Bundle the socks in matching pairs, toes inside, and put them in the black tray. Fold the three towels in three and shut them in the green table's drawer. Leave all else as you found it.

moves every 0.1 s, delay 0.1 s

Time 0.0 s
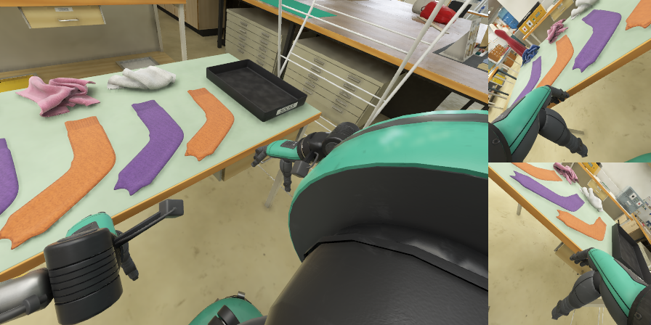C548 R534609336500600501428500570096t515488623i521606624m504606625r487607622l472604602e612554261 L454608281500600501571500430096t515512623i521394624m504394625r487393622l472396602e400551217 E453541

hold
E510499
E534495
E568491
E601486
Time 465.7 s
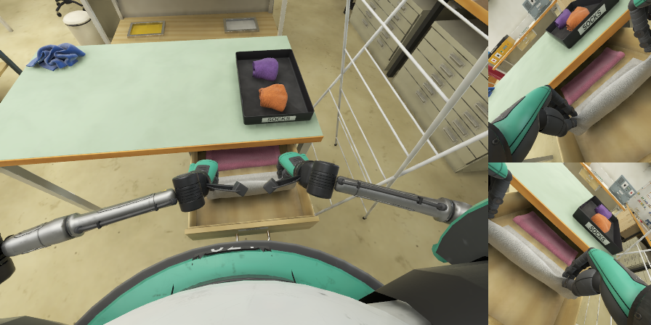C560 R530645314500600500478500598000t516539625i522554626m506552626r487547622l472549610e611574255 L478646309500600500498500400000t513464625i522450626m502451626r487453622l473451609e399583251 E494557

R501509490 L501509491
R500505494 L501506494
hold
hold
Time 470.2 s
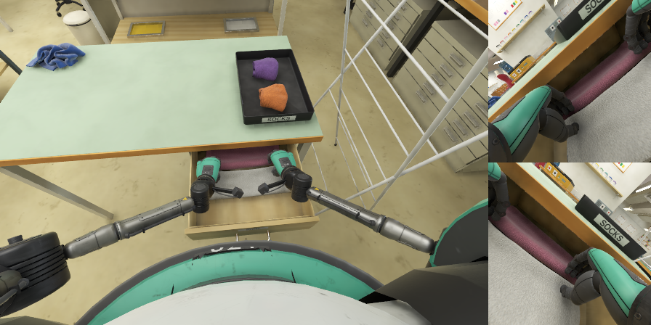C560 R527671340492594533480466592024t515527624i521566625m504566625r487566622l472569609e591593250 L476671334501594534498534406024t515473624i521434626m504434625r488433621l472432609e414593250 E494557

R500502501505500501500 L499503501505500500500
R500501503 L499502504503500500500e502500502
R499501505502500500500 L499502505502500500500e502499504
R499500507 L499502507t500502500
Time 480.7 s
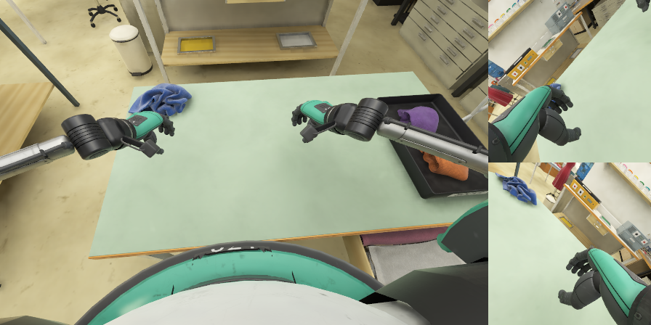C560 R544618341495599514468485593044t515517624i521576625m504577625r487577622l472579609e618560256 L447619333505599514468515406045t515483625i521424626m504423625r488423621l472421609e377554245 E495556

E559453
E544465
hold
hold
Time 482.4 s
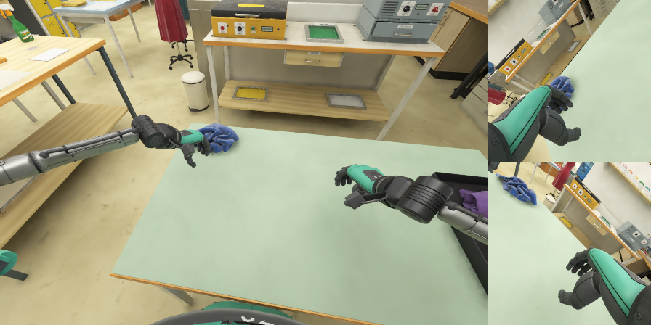C549 R568622325498599515490485598044t515517624i521576625m504577625r487577622l472579609e621564226 L461628367503600503445504417045t515483625i521424626m504423625r488423621l472421609e393560282 E509546

L486512541496501504500
L488515537496501504500
L491518531496501504500
L496521519496501503500
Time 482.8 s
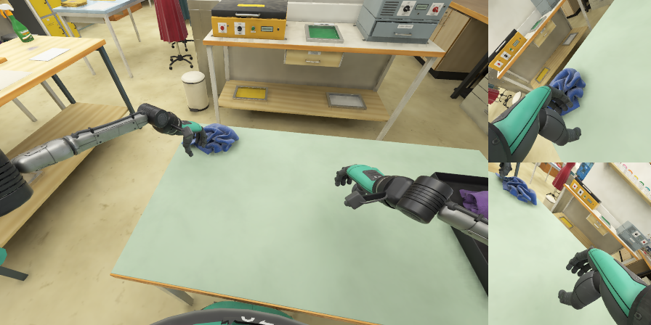C549 R568622325498599515490485598044t515517624i521576625m504577625r487577622l472579609e621564225 L456634382498600496443495418045t515483625i521424626m504423625r488423621l472421609e406563292 E509546

L500519510498501503500
L501513503499500502500
hold
hold
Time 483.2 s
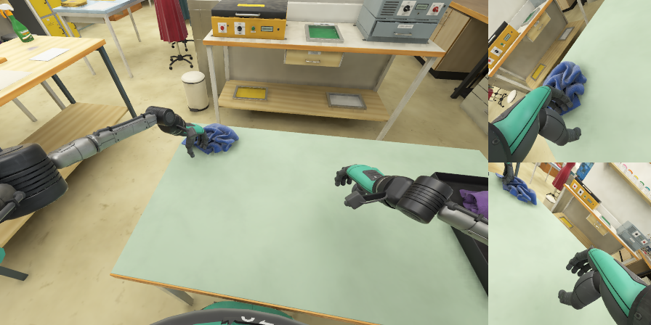C549 R568622325498599515490485598044t515517624i521576625m504577625r487577622l472579609e621564225 L456640384496600493443492418045t515483625i521424626m504423625r488423621l472421609e412565295 E509546

hold
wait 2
L499499501
hold
hold
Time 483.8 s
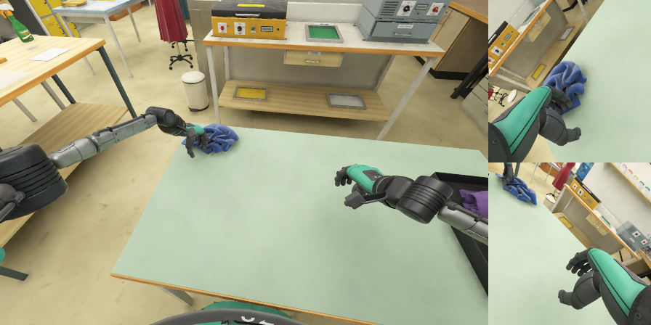C549 R568622325498599515490485598044t515517624i521576625m504577625r487577622l472579609e621564225 L455640384495600493443492418045t515483625i521424626m504423625r488423621l472421609e411565295 E509546

hold
L502503502
L503506504
L503507504
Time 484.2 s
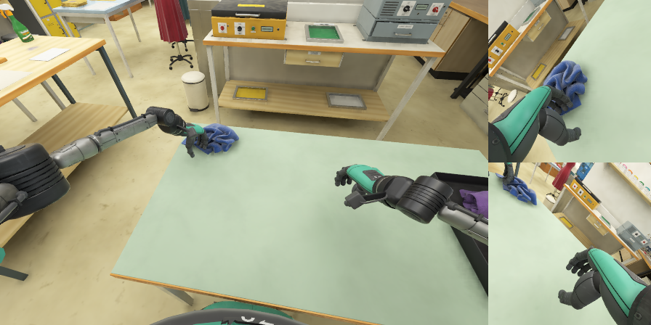C549 R568622325498599515490485598044t515517624i521576625m504577625r487577622l472579609e621564226 L456641385496600493443492418045t515483625i521424626m504423625r488423621l472421609e413566295 E509546

L502507503
L501506502
L500505500
L500503494e494498498
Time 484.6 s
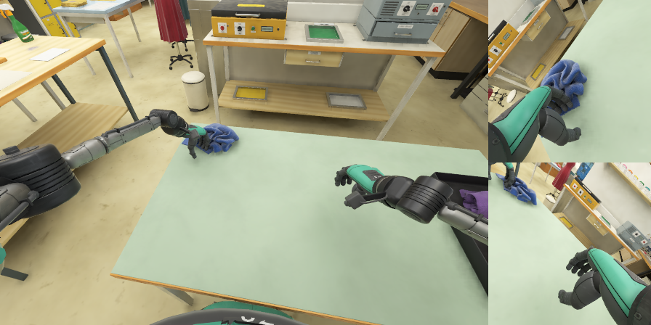C549 R568622325498599515490485598044t515517624i521576625m504577625r487577622l472579609e621564226 L457643386496600493443492418044t515483625i521424626m504424625r488423621l472421609e416567296 E509546

L501502488e487497494
L501502482e482497491
L502502477
L505502473i501501500
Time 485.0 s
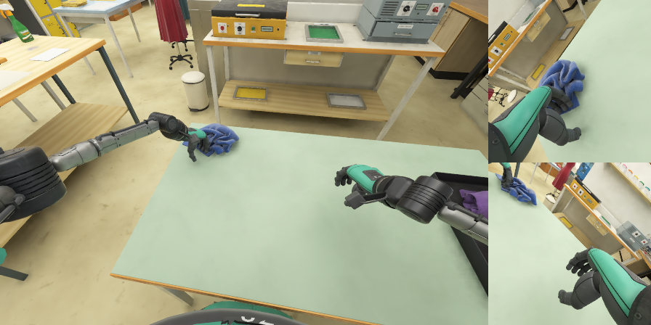C549 R568622325498599515490485598044t515517624i521576625m504577625r487577622l472579609e621564226 L457643380496600494443493418045t515483625i521423626m504423625r488423621l472421609e409566293 E509546

L508502471
L511502471
L514502473
L517502475m500501501
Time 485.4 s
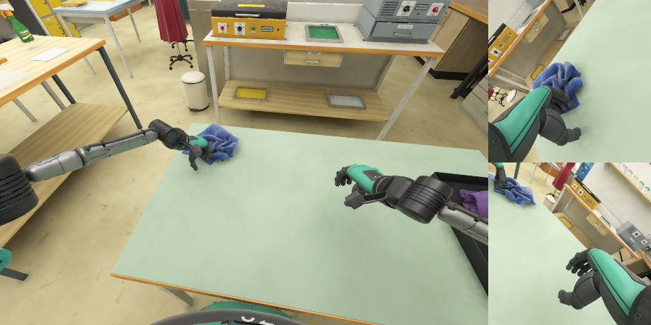C549 R568622325498599515490485598044t515517624i521576625m504577625r487577622l472579609e621564226 L462643369496600494443493418044t515483625i521424626m504423625r488423621l472421609e402565288 E509546

L520502477
L522502479
L523503480
L524503480
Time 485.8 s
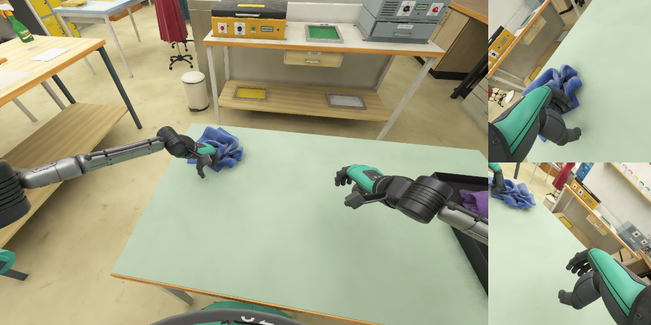C549 R568622325498599515490485598044t515517624i521576625m504577625r487577622l472579609e621564226 L470643361496600494443493418044t515483625i521424625m504424626r488423621l472421609e401566287 E509546

L524502479
L522503478499501500500m500499500
L521503478e502502501
L520503477499502500500i499499500
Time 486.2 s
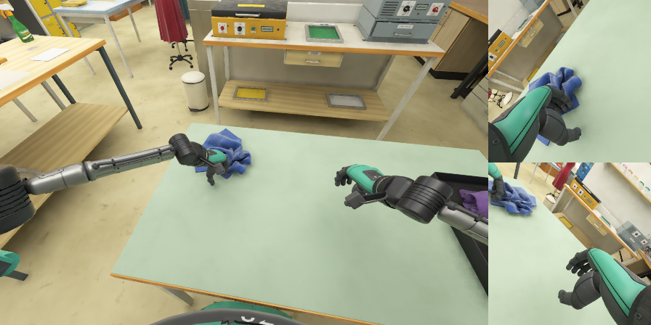C549 R568622325498599515490485598044t515517624i521576625m504577625r487577622l472579609e621564226 L479643353496600495443493418044t515483625i521424625m504424625r488423621l472421609e402568287 E509546

L520503476499502501500m500499500
L520503475499502501500
L519503474499502500500
L516503473499503500500
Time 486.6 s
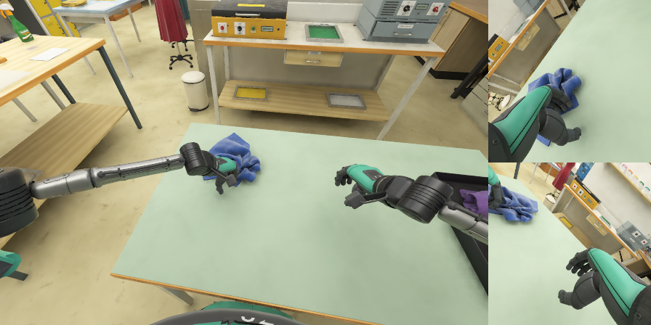C549 R568622325498599515490485598044t515517624i521576625m504577625r487577622l472579609e621564226 L487643344496600495441494420044t515483625i520423625m504424625r488423621l472421609e403570286 E509546

L513503472498503501500i501500500
L510503471498503501500
L508503470
L506503469499502500500
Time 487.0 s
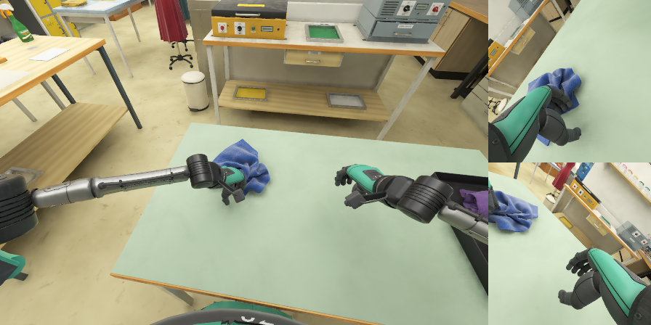C549 R568622325498599515490485598044t515517624i521576625m504577625r487577622l472579609e621564226 L492643333495600495438493422045t515483625i521423625m504423625r488423621l472421609e402571284 E509546

L504503469499502500500i501501500
L502503471499502501500m501500500
L501503474499502501500
L499503478i500501500
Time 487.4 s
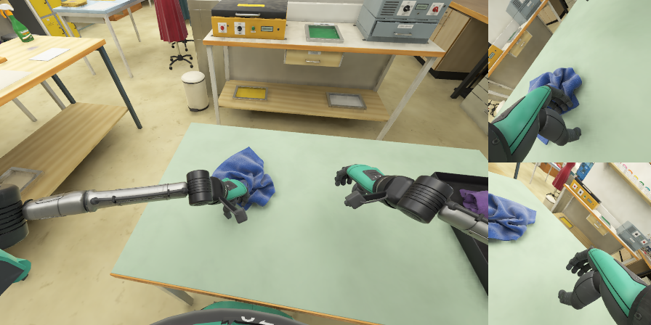C549 R568622325498599515490485598044t515517624i521576625m504577625r487577622l472579609e621564226 L493643322495600495436493423045t515483625i522423625m504423625r488423621l472421609e400573281 E509546

L499503482498502500500
L499503488
hold
L499503498499500501500i500502500
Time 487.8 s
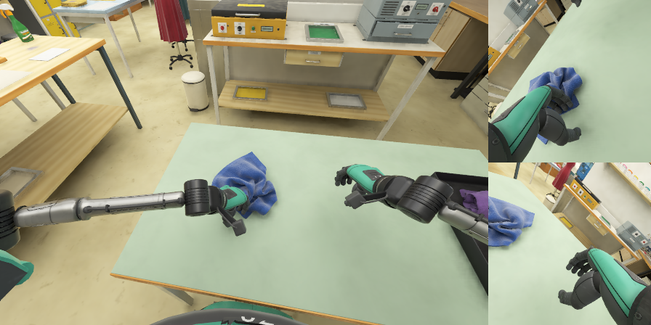C549 R568622325498599515490485598044t515517624i521576625m504577625r487577622l472579609e621564226 L493643317496600495435493424045t515483625i521423625m504423625r488423621l472421609e398573279 E509546

Lm500501501
R499500499t500502500i500498500m500498500r500498500l500498500 L499502499t500497500i500503500m500503501r500503500l500502500
R495500496499499500500t500503500m500499500 L499499498t500495499i500502500m500501500r500506500l500505500
R490501493499498500500t501512498i500494499m500497499 L499495498t501486497i499506499m500503499l500506500e499495503
R485502489498496499500t500502500i500499500m500499500 L499488499t500497500i500502500r500502500l500503500
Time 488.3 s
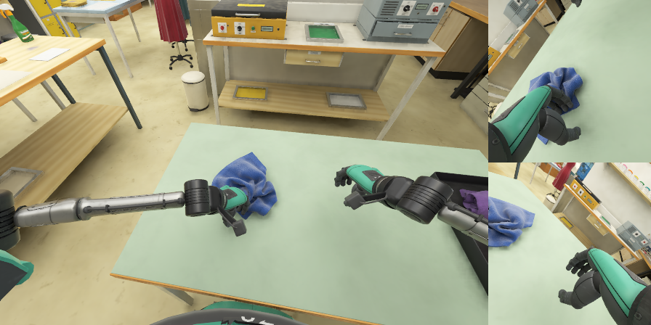C549 R567622324498599515490485598042t515518624i521575625m504575625r487575622l472578609e621564225 L493642317495600495435493424041t515481625i521425625m504425626r488426621l472423609e398573279 E509546

R482503486498495499500t500498500i500501500 L498483500t500492499i500505500m500504500r500503500l500503500
R479503483497495500500t499495501 L494480503501502499500t499507501i500498500m500500501r500497500l500497500
R477504482497495500500 L487480505502503498500i500498500r500497500
R476504482497494499500 L479482511503506497500
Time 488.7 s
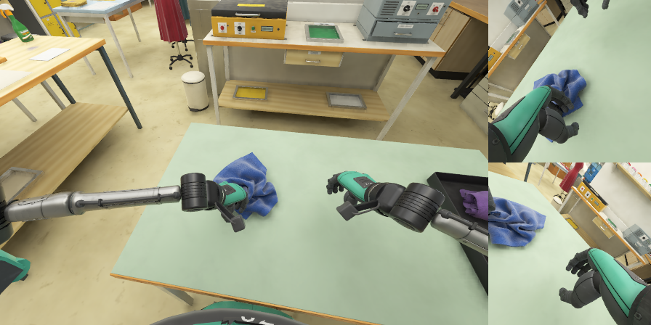C549 R559624318498599511483489598039t515520624i521574625m504575625r487575622l472577609e620566225 L491635317496600495434494425033t515475624i521428625m504427625r488428621l472426609e394567279 E509546

R475504482497494499500 L473486517504508496500
R477503483497495499500 L470493523504509496500
R480503484497495500500 L471499526503509496500
R484503487498496500500 L477502525502508497500
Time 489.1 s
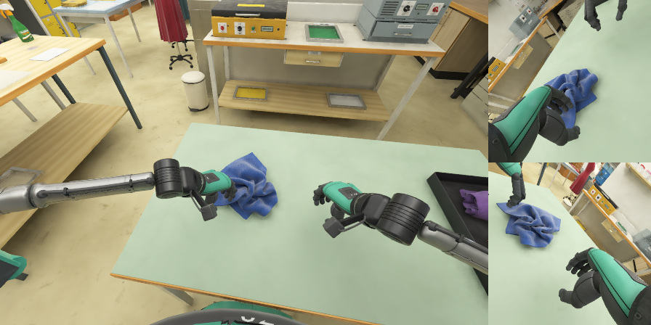C549 R549625311499600507475493597040t515520624i521574625m504575625r487575622l472577609e619569226 L480631325501600501426501433039t515480624i521427625m504426626r488426621l472424609e387559274 E509546

R488502490498497500500 L483503521502505497500
R493501495 L491501513
R497500498 L497500505501501500500
hold
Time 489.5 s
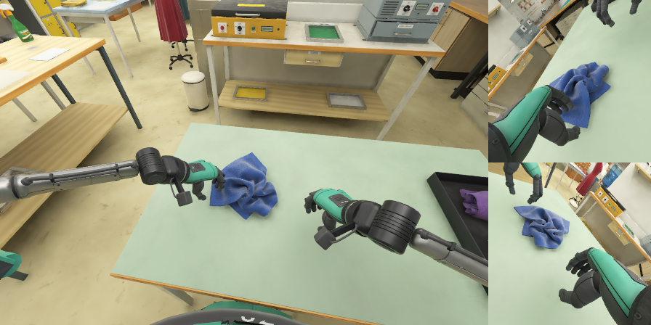C549 R545626307498600505472495596040t515520624i521574625m504575625r487575622l472577609e618571226 L474632333504600503422505438039t515480624i521427625m504426626r488426621l472424609e386557274 E509546

L501500499500500500500
L500501499t500497500i500502500m500503499r500502500l500503500
L499505499500499500500t501496500i500501500m500502499r500503500
L498511499t501486498i500506499m500504499
